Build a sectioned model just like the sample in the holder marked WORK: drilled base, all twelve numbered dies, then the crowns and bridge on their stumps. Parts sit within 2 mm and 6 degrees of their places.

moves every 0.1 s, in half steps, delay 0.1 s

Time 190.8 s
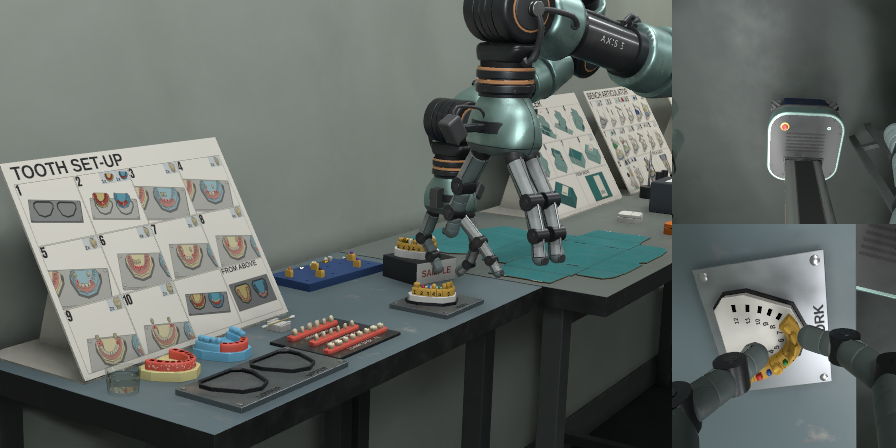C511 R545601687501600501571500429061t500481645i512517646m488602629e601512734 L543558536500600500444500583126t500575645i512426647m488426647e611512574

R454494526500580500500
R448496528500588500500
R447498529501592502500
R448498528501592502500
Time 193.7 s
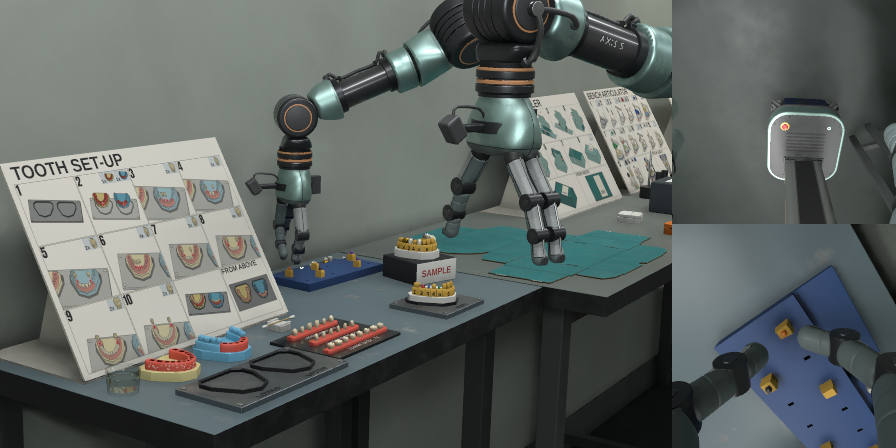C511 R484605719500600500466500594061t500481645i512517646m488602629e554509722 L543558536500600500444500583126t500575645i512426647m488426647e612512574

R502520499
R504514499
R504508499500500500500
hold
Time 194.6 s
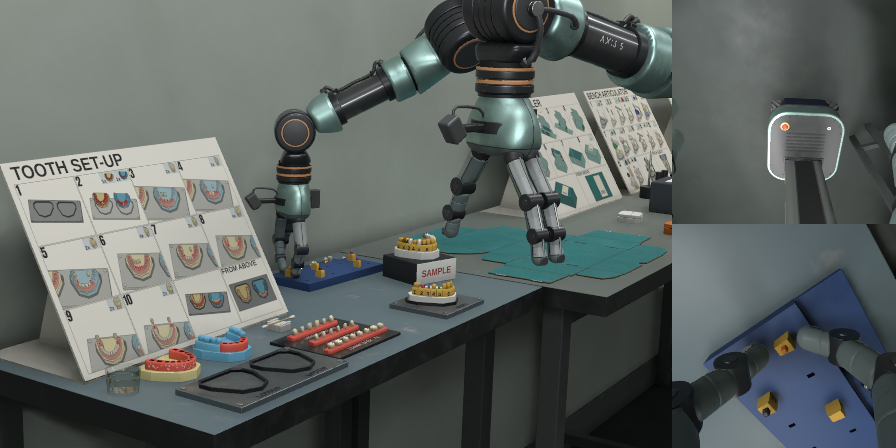C511 R484610718500600500466500594058t500484645i512515645m488602629e552510718 L543558536500600500444500583126t500575645i512426647m488426647e612512574

Rt500503499i500497499
Rt500503499
Rt500503499i500497499
Rt500503499
Ri500498499
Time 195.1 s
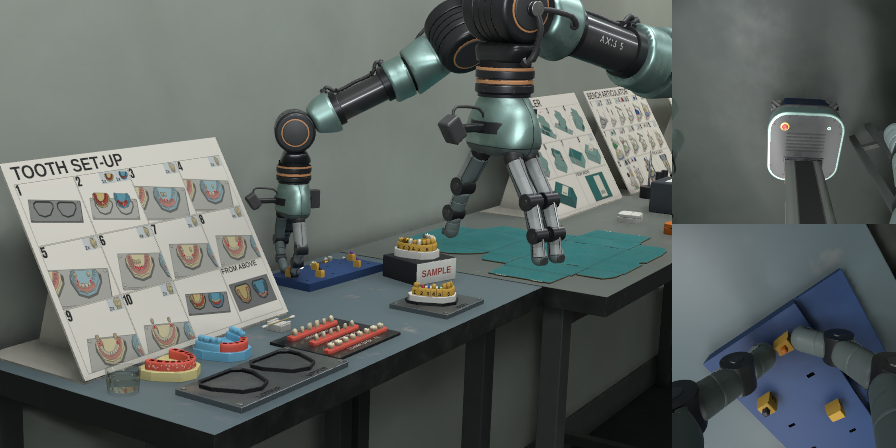C511 R484610718500600500466500594054t500487644i512512644m488602629e552510718 L543558536500600500444500583126t500575645i512426647m488426647e612512574

Ri500497499
Rt500502500
hold
Ri500498499
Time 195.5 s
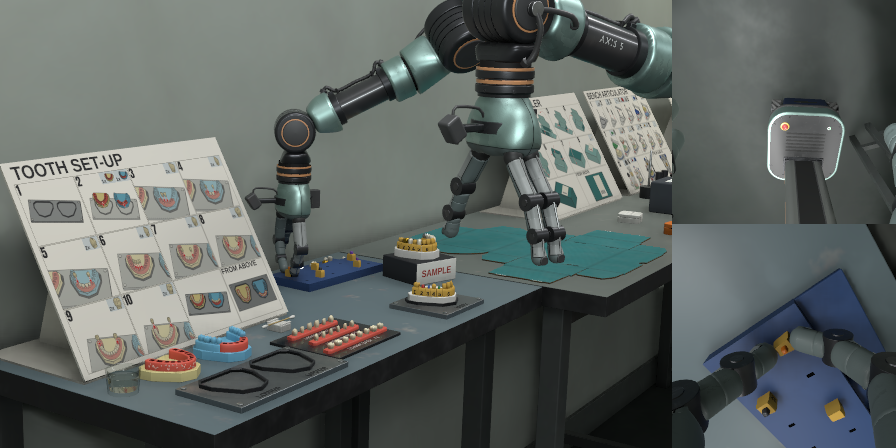C511 R484610718500600500466500594053t500487645i512512644m488602629e552510718 L543558536500600500444500583126t500575645i512426647m488426647e612512574

R504494499
R504482499t500502499
R503468501
R504462499
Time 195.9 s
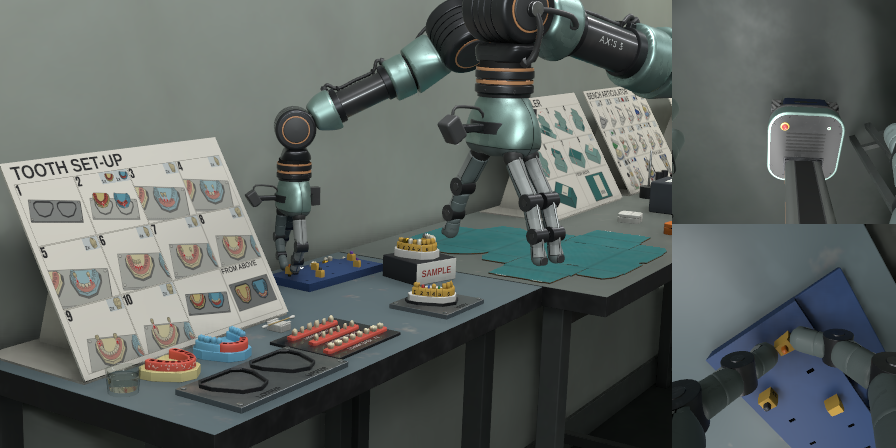C511 R484607718500600500466500594053t500488644i512512644m488602629e554509721 L543558536500600500444500583126t500575645i512426647m488426647e612512574

R506464498500496500500
R513474495500484500500
R521482492500468500500
R533486485500444500500
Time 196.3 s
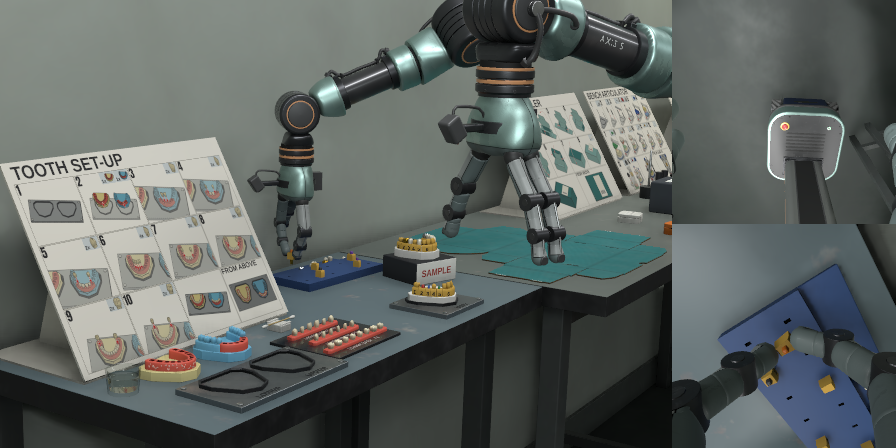C511 R486601717500600500455500589053t500488644i512512644m488602629e557508727 L543558536500600500444500583126t500575645i512426647m488426647e612512574

R542488480500424500500
R550490479500414500500
R554492478499408498500
R554494478499408498500
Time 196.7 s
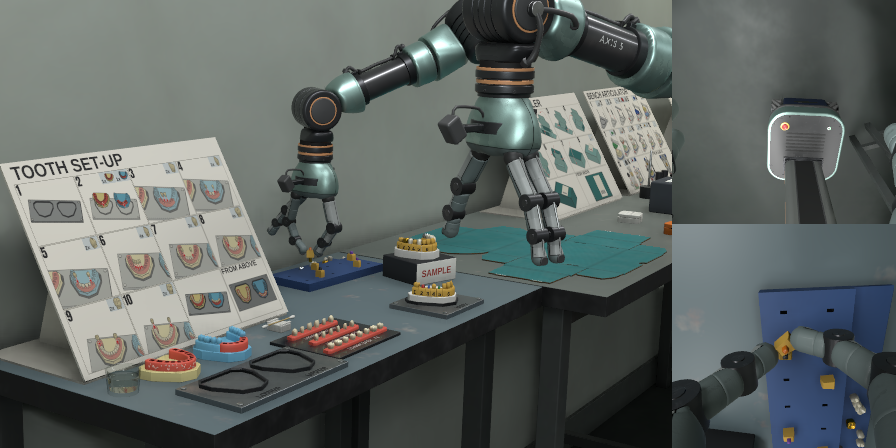C511 R495600713500600500412499548053t500488644i512512644m488602629e564506734 L543557536500600500444500583126t500575645i512426647m488426647e612512574

R555496475500406500500
R553496476500406500500
R553496476499406498500
R553496476499406498500
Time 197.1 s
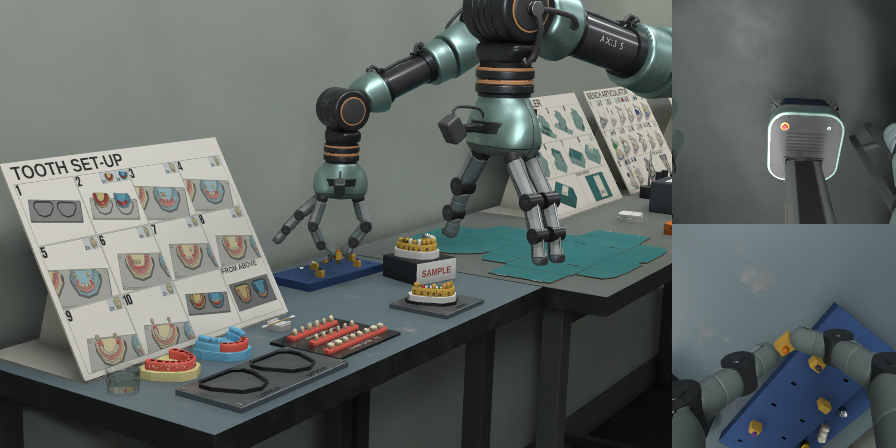C511 R506599708500600500402500480053t500488644i512512644m488602629e571505738 L543558536500600500444500583126t500575645i512426647m488426647e612512574

R553498476500406500500
R553498476500408500500
R553496476500408500500
R554496478499406498500
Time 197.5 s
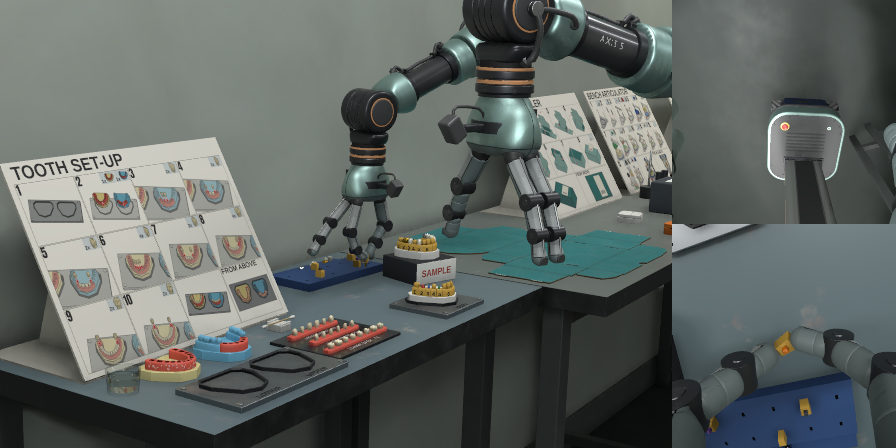C511 R517599703499600500437500423053t500488644i512512644m488602629e577505741 L543558536500600500444500583126t500575645i512426647m488426647e612512574

R554496478499406498500
R553496476500408500500
R553496476500406500500
R554496478502406499500
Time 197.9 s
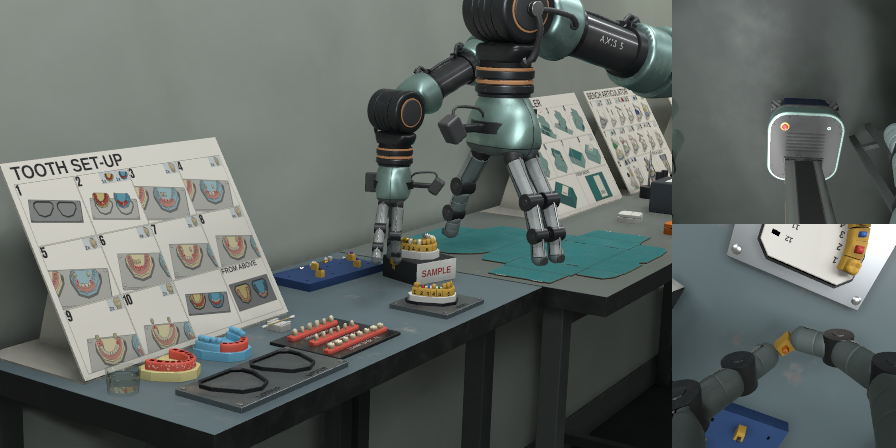C511 R527599698500600500500500400053t500488644i512512644m488602629e584505742 L543558536500600500444500583126t500575645i512426647m488426647e612512574

R555496477502406499500
R553496476500408500500
R553498476499406498500
R551500477499406498500
